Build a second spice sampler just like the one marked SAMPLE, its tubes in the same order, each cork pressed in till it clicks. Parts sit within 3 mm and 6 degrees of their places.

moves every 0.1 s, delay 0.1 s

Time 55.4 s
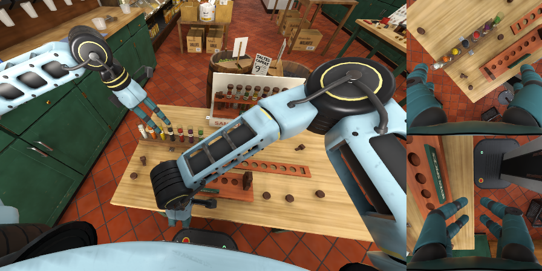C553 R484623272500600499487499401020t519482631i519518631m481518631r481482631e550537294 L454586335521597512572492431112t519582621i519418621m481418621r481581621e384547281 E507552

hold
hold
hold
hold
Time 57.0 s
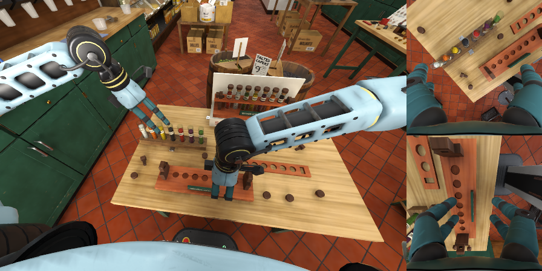C553 R518612292499600500488499401059t519462631i519538631m481538631r481462631e593533285 L454586335522597512572492431112t519582621i519418621m481418621r481581621e384547281 E507552

R565502535
R565503536e540507467
R565505536
R564510535
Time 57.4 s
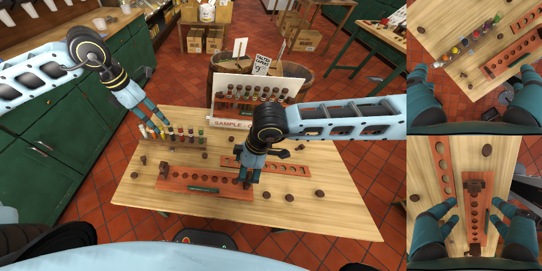C553 R535613302499600499487499401059t519462631i519538631m481538631r481462631e604536276 L454586335522597512572492431112t519582621i519418621m481418621r481581621e384547281 E507552

R563516534
R558527531
R552537528
R538543520
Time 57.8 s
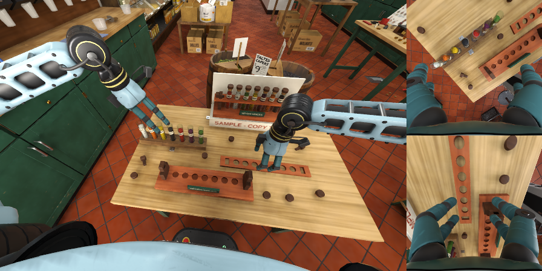C553 R555617314499600499487499401059t519462631i519538631m481538631r481462631e612540268 L454585335522597512572492431112t519582621i519418621m481418621r481581621e384547281 E507552

R526543513
R513534506e498510505
R506524502
R502514500
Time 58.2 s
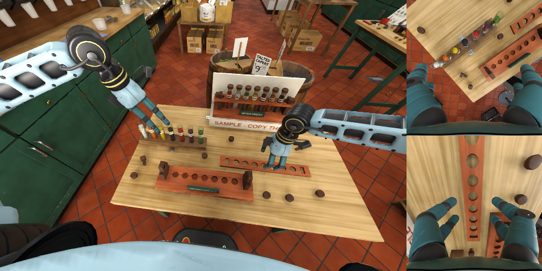C553 R564630319499600499487499401059t519462631i519538631m481538631r481462631e613545268 L454585335521597512572493431112t519582621i519418621m481418621r481581621e384547281 E507552

hold
hold
R500501499
hold
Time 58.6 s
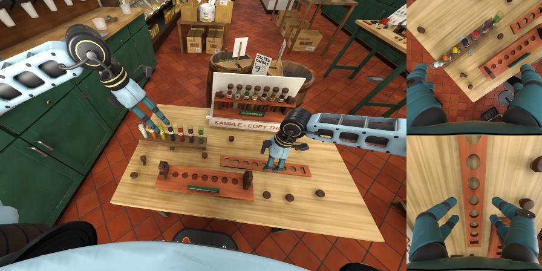C553 R565633319500600499487499401059t519462631i519538631m481538631r481462631e613545269 L454585335522597512572493431112t519582621i519418621m481418621r481581621e384547281 E507552

hold
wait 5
R499506499501500500500
R499513500
R499519500
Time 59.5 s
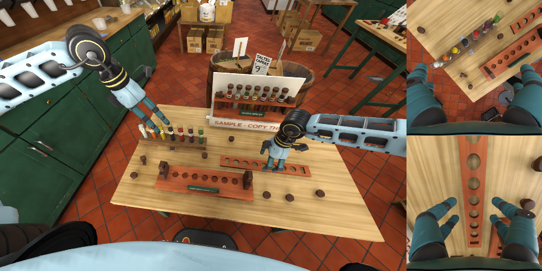C553 R565634319500600500487500401059t519462631i519538631m481538631r481462631e613546269 L454585335522597512572493431112t519582621i519418621m481418621r481581621e384547281 E507552

R500522500
R500521500
R501518499
R500513499
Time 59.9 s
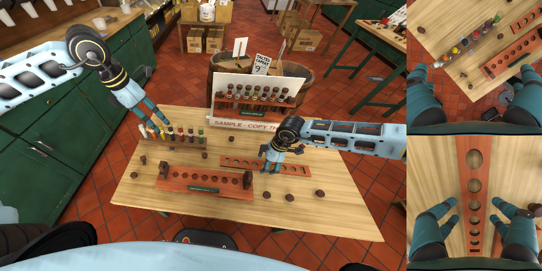C553 R565641320500600500487500401059t519462631i519538631m481538631r481462631e612548271 L454585335521597512572493431112t519582621i519418621m481418621r481581621e384547281 E507552

R500509499
R500506499
hold
R500502499
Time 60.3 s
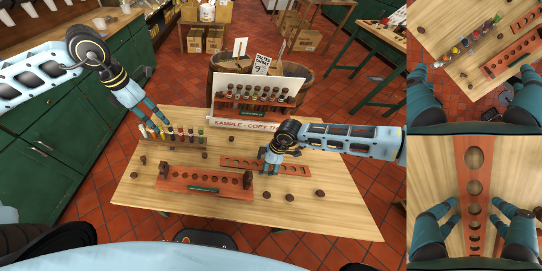C553 R565644320500600500487500401059t519462631i519538631m481538631r481462631e611550272 L454585335522597512572493431112t519582621i519418621m481418621r481581621e384547281 E507552

hold
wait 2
Rt500505500i500495500m500495500r500505500
hold
Ri500495500
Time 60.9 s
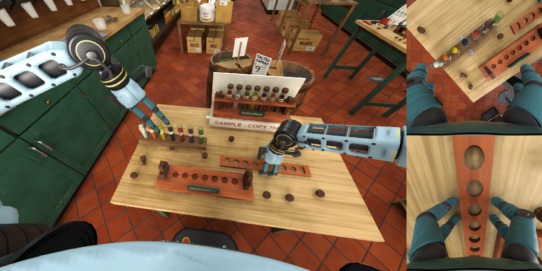C553 R565644320500600500487500401056t519464632i519537631m481537631r481464631e611550272 L454585335522597512572493431112t519582621i519418621m481418621r481581621e384547281 E507552

Rt500505500i500495500m500495500r500505500
Rt500505500i500495500m500495500r500505500
Rt500502500i500499500m500498500r500501500
Rt500505499i500492499m500492499r500508499
Rt500510498i500484497m500485497r500515497
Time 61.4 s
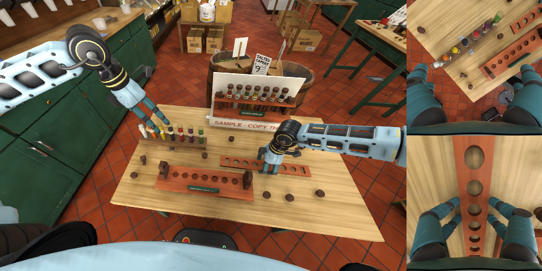C553 R565644320500600500487500401046t519469631i519532631m481532631r481469631e611550272 L454585335522597512572492431112t519582621i519418621m481418621r481581621e384547281 E507552

Rt500514497i500478495m500479495r500521495
Rt500513497
Rt500512497
Ri500480495r500518495
Rt500511497m500481495
Ri500481495
Ri500480495m500480495
R500494499
R500485499
R498472499
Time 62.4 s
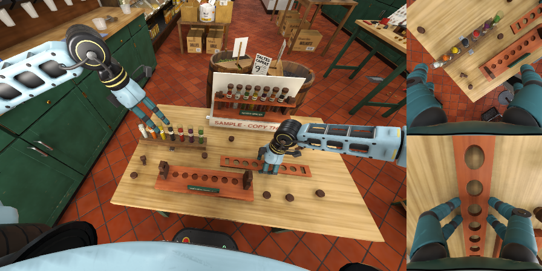C553 R565644320500600500487500401044t519470631i519531631m481531631r481470631e611550272 L454585335522597512572492431112t519582621i519418621m481418621r481581621e384547281 E507552

R494460497
R485451495e501479496
R474448493e495475502
R461449490e489476509
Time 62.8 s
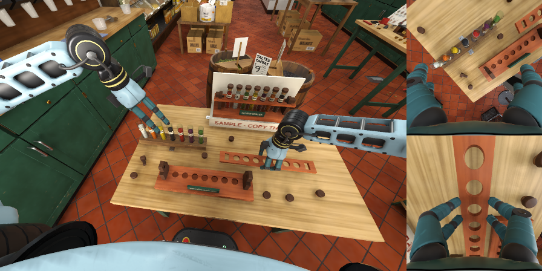C553 R562632319500600501486501401044t519470631i519531631m481531631r481470631e612546270 L454585335521597512572493431112t519582621i519418621m481418621r481581621e384547281 E507552

R451455488e483480516
R444461486e476481522
R439467485
R437473484
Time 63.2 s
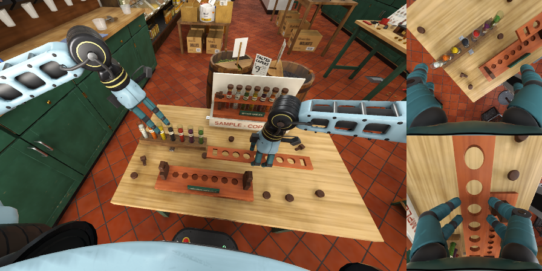C553 R547618316500600501487501401044t519470631i519531631m481531631r481470631e608540273 L454586335521597512572493431112t519582621i519418621m481418621r481581621e384547281 E507552

R435477483
R434481483
R432483483
R432488483e447491526
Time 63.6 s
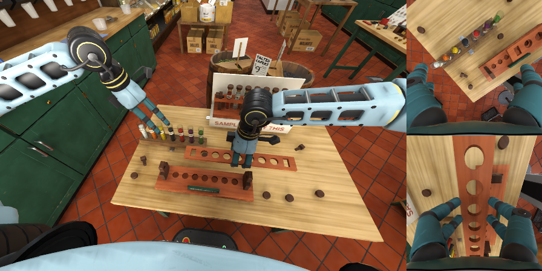C553 R527611311501600501487501401044t519470631i519531631m481531631r481470631e596535282 L454586335521597512572493431112t519582621i519418621m481418621r481581621e384547281 E507552

R432494483499499501500e444495524
R439504485
R452515488
R469521491
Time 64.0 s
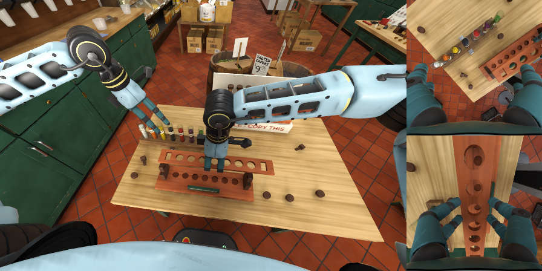C553 R506609306501600500487500401044t519470631i519531631m481531631r481470631e580532291 L454586335521597512572493431112t519582621i519418621m481418621r481581621e384547281 E507552

R484520495
R494514497
R499508498
R500504498
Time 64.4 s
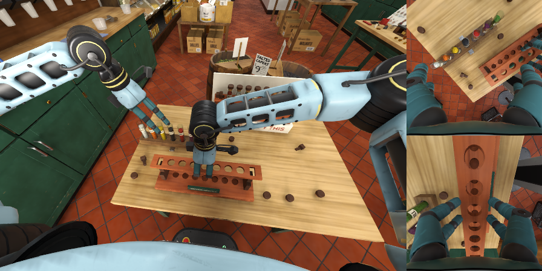C553 R500615305500600499487500401044t519470631i519531631m481531631r481470631e572535293 L454586335522597512572492431112t519582621i519418621m481418621r481581621e384547281 E507552

hold
hold
hold
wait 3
R502499499
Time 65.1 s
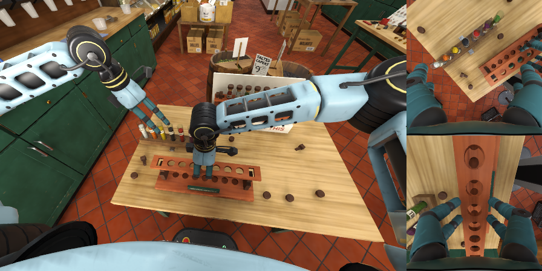C553 R500616305500600500487500401044t519470631i519531631m481531631r481470631e571536294 L454586335522597512572492431112t519582621i519418621m481418621r481581621e384547281 E507552

hold
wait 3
R501501499
R502503499500500501500
R502505499
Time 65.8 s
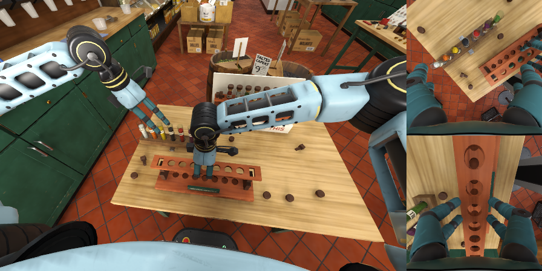C553 R500616305500600500487500401044t519470631i519531631m481531631r481470631e572536294 L454586335522597512572492431112t519582621i519418621m481418621r481581621e384547281 E507552

R502506499
R502507499
R501507499
R501507499
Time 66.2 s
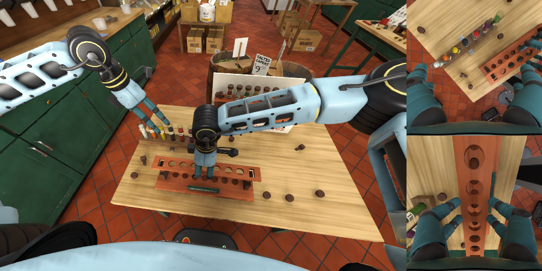C553 R501618305499600499487499401044t519470631i519531631m481531631r481470631e572537294 L454586335522597512572492431112t519582621i519418621m481418621r481581621e384547281 E507552

R501505499
R501503499
hold
hold
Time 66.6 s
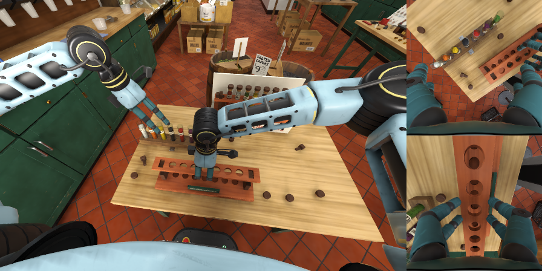C553 R501620305499600499487499401044t519470631i519531631m481531631r481470631e572538294 L454586335522597512572492431112t519582621i519418621m481418621r481581621e384547281 E507552

hold
R501503499
R501506499
R501510499
R501512499t500511498i500479494r500519495
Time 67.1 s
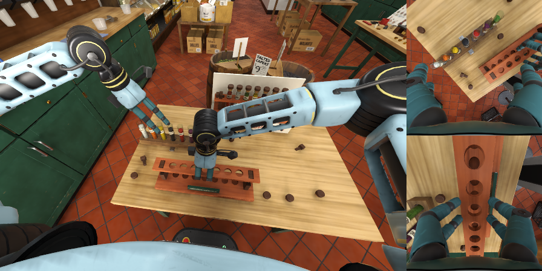C553 R501621305499600499487499401044t519470631i519531631m481531631r481470631e572539294 L454586335522597512572492431112t519582621i519418621m481418621r481581621e384547281 E507552

R501513499
R501512499
R501509499
R500506499
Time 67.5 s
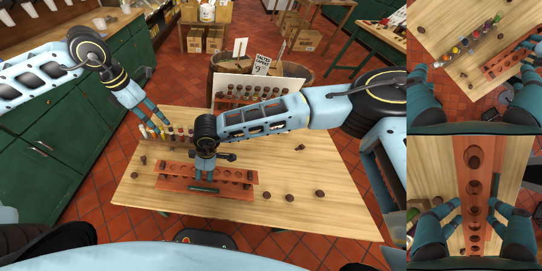C553 R501625305499600499487499401044t519470631i519531631m481531631r481470631e571541295 L454586335522597512572492431112t519582621i519418621m481418621r481581621e384547281 E507552

hold
hold
R501500499
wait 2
Rt500505499i500489498m500490498r500510498
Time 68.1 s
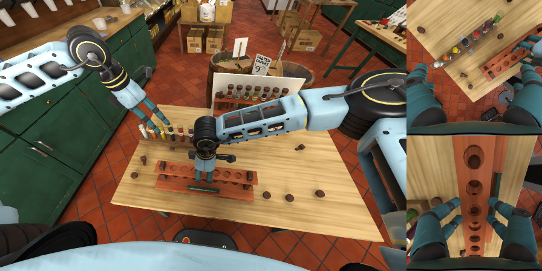C553 R501627305499600499487499401044t519470631i519531631m481531631r481470631e571542295 L454586335522597512572492431112t519582621i519418621m481418621r481581621e384547281 E507552

Rt500499500i500499500m500501500r500501500
Rt500498500i500502500m500502500r500498500
Rt500496500i500504500m500504500r500496500
Rt500493500i500507500m500507500r500492500
Rt500493500i500507500
Rt500496500i500504500m500504500r500495500
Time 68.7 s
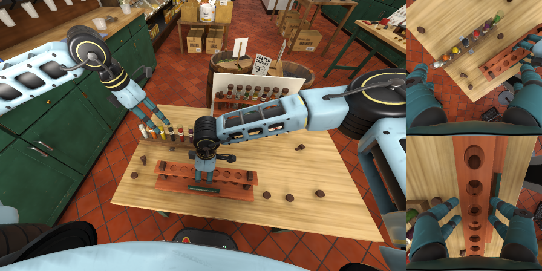C553 R501627305499600499487499401055t519464631i519536631m481536631r481465631e571542295 L454586335522597512572492431112t519582621i519418621m481418621r481581621e384547281 E507552

hold
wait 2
R501496499
R501489499
R501479499
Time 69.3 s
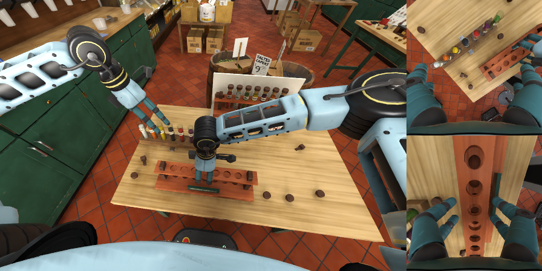C553 R501626305499600499487499401060t519462631i519539631m481539631r481462631e571541295 L454586335522597512572492431112t519582621i519418621m481418621r481581621e384547281 E507552

R501470499
R501461499
R501455498
R500454498500500499500
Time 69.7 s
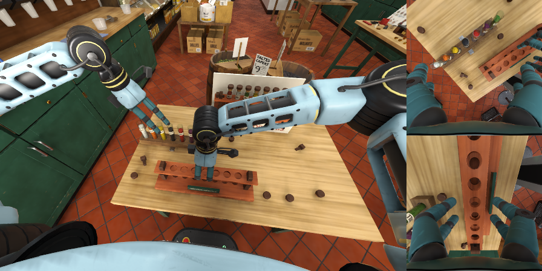C553 R501617305499600500487500401060t519462631i519539631m481539631r481462631e572538294 L454586335522597512572492431112t519582621i519418621m481418621r481581621e384547281 E507552

R501458499
R501469499
R501481499
R500492499500500500500
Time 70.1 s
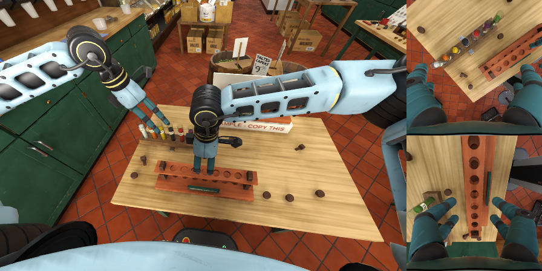C553 R501604305500600500487500401060t519462631i519539631m481539631r481462631e574531292 L454586335522597512572492431112t519582621i519418621m481418621r481581621e384547281 E507552

R501497499
hold
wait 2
B500506500
B500516500
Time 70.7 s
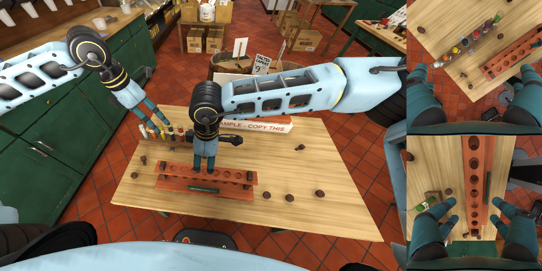C553 R501603305500600500487500401060t519462631i519539631m481539631r481462631e574531292 L454586335522597512572492431112t519582621i519418621m481418621r481581621e384547281 E507552

B501527499
B501537499
B501547500
B501554500
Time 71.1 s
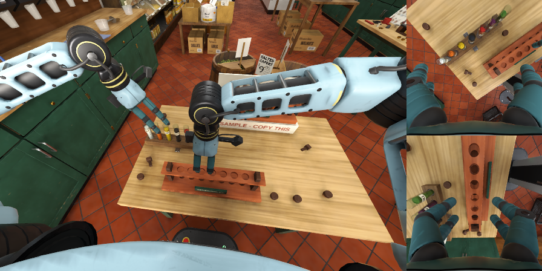C553 R500603305499600500487500401060t519462631i519539631m481539631r481462631e573531292 L454585335521597512572493431112t519582621i519418621m481418621r481581621e383547281 E507552

B501558499
B501560499
B501560499
B501557500
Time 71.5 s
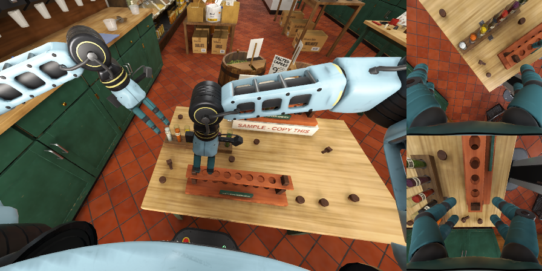C553 R501603305500600500487500401060t519462631i519539631m481539631r481462631e574531292 L454586335522597512572492431112t519582621i519418621m481418621r481581621e384547281 E507552

B501552500
B501544500
B501536499
B500525499
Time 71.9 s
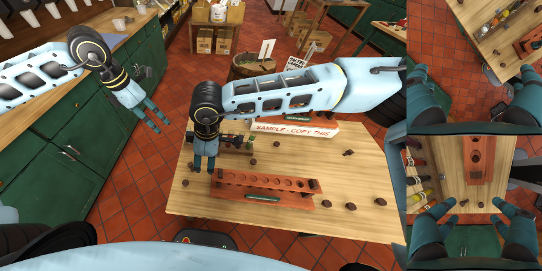C553 R501603305500600500487500401060t519462631i519539631m481539631r481462631e576531291 L455586335522597512572492431112t519582621i519418621m481418621r481581621e385547281 E507552

B500514500
hold
hold
hold
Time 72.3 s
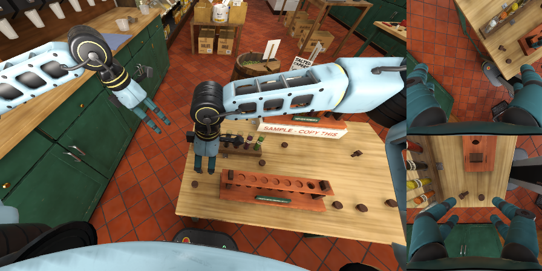C553 R502603305500600500487500401060t519462631i519539631m481539631r481462631e576531291 L455586335522597512572492431112t519582621i519418621m481418621r481581621e385547281 E507552

hold
hold
hold
hold
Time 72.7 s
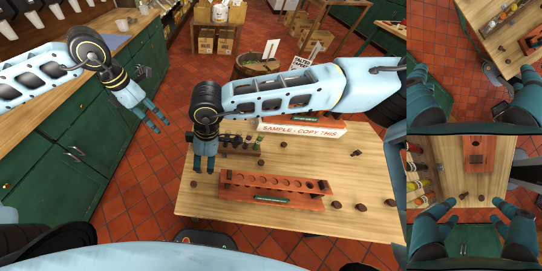C553 R501603305500600500487500401060t519462631i519539631m481539631r481462631e574531292 L454586335522597512572492431112t519582621i519418621m481418621r481581621e384547281 E507552

hold
E498500
E482500
E453500
